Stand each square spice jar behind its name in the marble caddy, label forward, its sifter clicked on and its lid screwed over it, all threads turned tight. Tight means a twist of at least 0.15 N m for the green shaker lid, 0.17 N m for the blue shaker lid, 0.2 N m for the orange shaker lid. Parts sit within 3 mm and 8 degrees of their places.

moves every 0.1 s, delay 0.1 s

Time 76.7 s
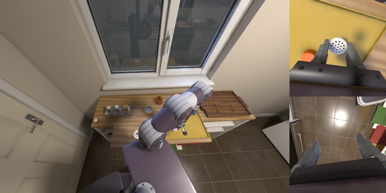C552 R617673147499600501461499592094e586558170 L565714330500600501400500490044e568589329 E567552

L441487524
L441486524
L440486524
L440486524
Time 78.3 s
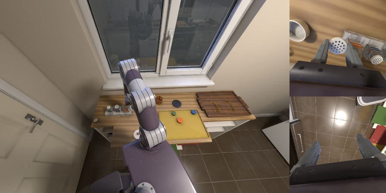C552 R617672147500600501461499592094e587557170 L470691371501600501401501490044e482569347 E567552

L457494518
L473502511
L487503505
L496501502
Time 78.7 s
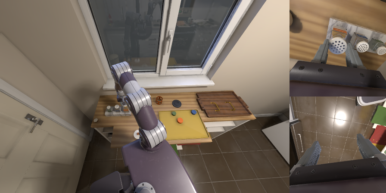C552 R617672147500600501461499592094e587557170 L454690377500600501401500490044e473573346 E567552

hold
L500499500
hold
hold
hold
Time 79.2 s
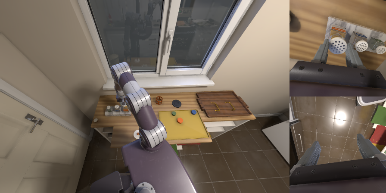C552 R617672147500600500461499592094e587557170 L454690378499600501401500490044e473574346 E567552

L501499499
hold
hold
hold
L501509503
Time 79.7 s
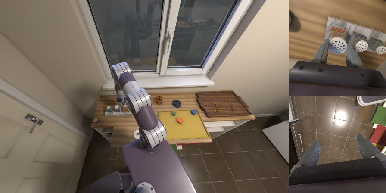C552 R617672147500600500461499592094e587557170 L454690377499600501401500490044e473573346 E567552

L502518505
L502520504
L502516502
L501514500
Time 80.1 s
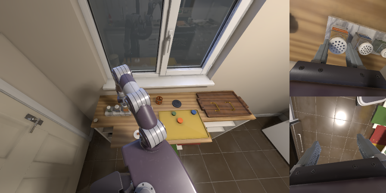C552 R617672147500600500461499592094e587557170 L454696379500600501401500490044e472579348 E567552

L501513499
L501511499
hold
hold
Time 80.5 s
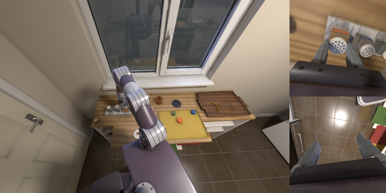C551 R617673148499600501461499592094e586557171 L454698380499600502401499490045e471581351 E567552

L501506500
L501502500
L501498500
L501494500
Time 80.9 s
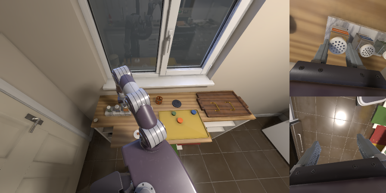C552 R617672147500600501461499592094e587557170 L454698379499600501401499490044e472581349 E567552

L501493499
hold
hold
hold
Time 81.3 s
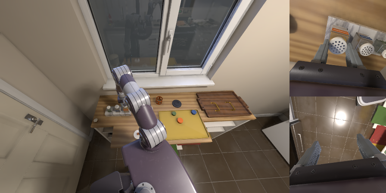C552 R617672147500600500461499592094e587557170 L454697379499600501401499490044e472579348 E567552

hold
L501502500
L501504500500500500516
L501503500
hold
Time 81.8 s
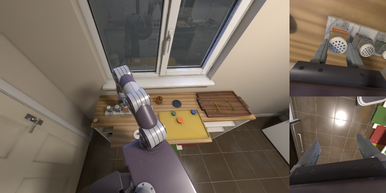C552 R617672147500600500461499592094e587557170 L454698379499600501401499490061e472580349 E567552

hold
hold
hold
L500485499
L503472499500501500500
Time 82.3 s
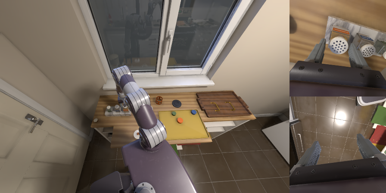C552 R617672147500600500461499592094e587557170 L454698379499600501401499490060e472581349 E567552

L517467499501502500500
L534471499501503500506
L549486499501505500500
L559502499502506500500
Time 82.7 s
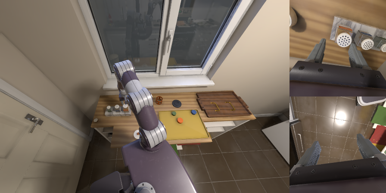C552 R617672147500600500461499592094e587557170 L461686379499600502400499492067e478570346 E567552

L564510499502507499500
L564510499503507499500
L563511499503507499500
L563511498503507499500
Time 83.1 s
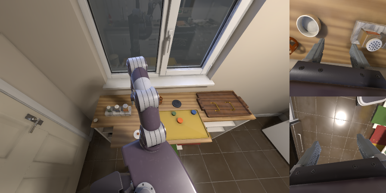C552 R617672147500600500461500592094e586557170 L487689378499600506400499502066e493567349 E567552

L564510499503507499500
L565510499503507499500
L566510500503506499500
L566510499502506499500
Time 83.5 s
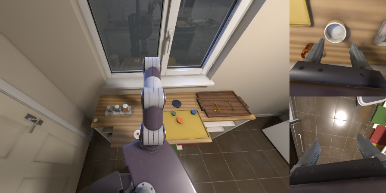C552 R617672147500600500461499592094e586557170 L513693378500599510401499512066e511570352 E567552

L566510500503507500500
L567510499503507500500
L567511498504507500500
L567511496504507500500
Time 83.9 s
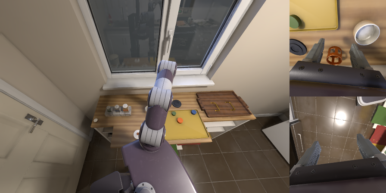C552 R617672147499600500461499592094e586557170 L539698378503599512402500522066e530575351 E567552

L565510495503507499500
L564511497503507498500
L564512499503507498500
L564511498503507498500
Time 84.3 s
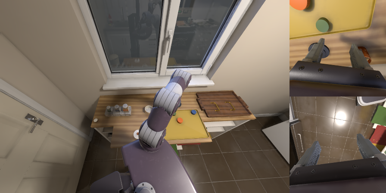C552 R617672147499600500461499592094e586557170 L567702377504598517405498531066e547583343 E567552

L564510498503507498500
L563510498502507498500
L564511498502507498500
L564511499503507497500
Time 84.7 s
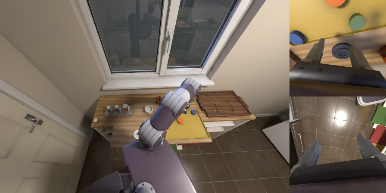C552 R617672147499600500461499592094e586557170 L594707376507598520408498540066e561594338 E567552

L564510499503507497500
L560510499503507497500
L546511499502506498500
L530512499
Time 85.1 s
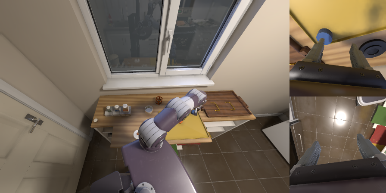C552 R617672147499600500461499592094e586557170 L620712375511597523413498549066e571610332 E567552

L515507500501502498500
hold
L499500501
hold
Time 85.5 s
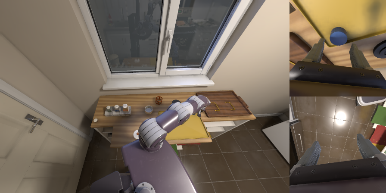C552 R616672147499600501461499592094e585557170 L629715375513596523414499552066e573620330 E567552

L499501500
L498506499
L496512497
L496514498
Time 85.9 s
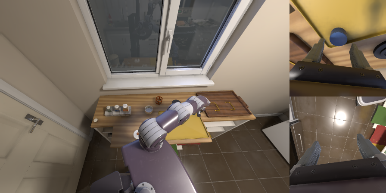C552 R617672147499600501461499592094e586557170 L628716375513596524414499552066e573621331 E567552

L498512499
L498508500
L499502500
hold
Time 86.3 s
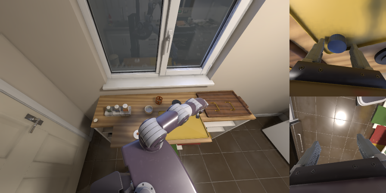C552 R617672147499600501461499592094e586557170 L628722374513596523414499552066e573626330 E567552

L499499500500500500473
hold
hold
hold
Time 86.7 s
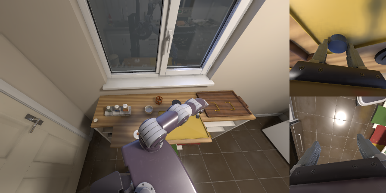C552 R617672147499600501461499592094e586557170 L628722375513596524414499552047e573626330 E567552

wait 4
L498499500
hold
hold
hold
L497486500500499500500
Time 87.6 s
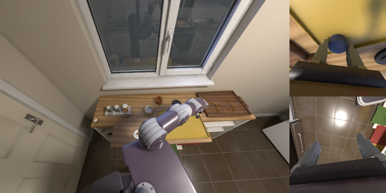C552 R617672147499600501461499592094e586557170 L628721375513596524414499552047e573626330 E567552

L493473500500498500500
L479467501500492500500
L462469501500486500500
L448476501500480500500
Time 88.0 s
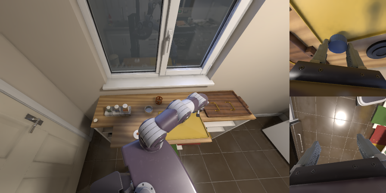C552 R616672147499600501461499592094e585557170 L622712375512596525411500545047e572614331 E567552

L439485502499477501500
L436491502499475501500
L435491502500475501500
L435491501500475501500
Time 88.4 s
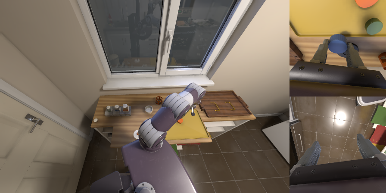C552 R617672147499600501461499592094e586557170 L598706376504596527401500514047e565596333 E567552

L435491501500475501500
L434491501500475501500
L434491501500475501500
L435491501500475500500
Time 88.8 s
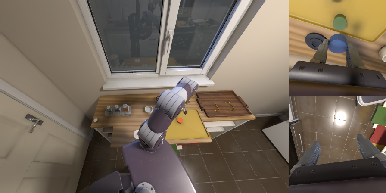C552 R617672147499600501461499592094e586557170 L568702376493596527403500474047e549586335 E567552

L435491501500475500500
L435491501500475501500
L435490501500475501500
L436491500500476501500
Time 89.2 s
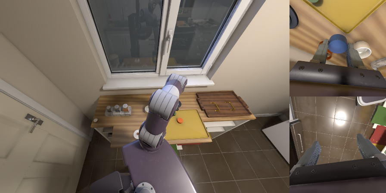C552 R617672147499600501461499592094e586557170 L544699377486596523416501445047e538582336 E567552

L436491500500475501500
L436491500500475501500
L436490500500475501500
L436490500500475501500
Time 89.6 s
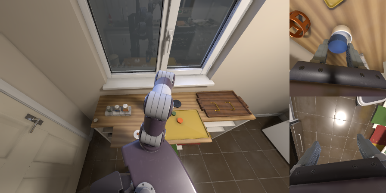C552 R617672147499600501461499592094e586557170 L518695377479596517440501420047e524578337 E567552

L436491500500475501500
L436491500500476500500
L436491500500476501500
L437490500500475501500
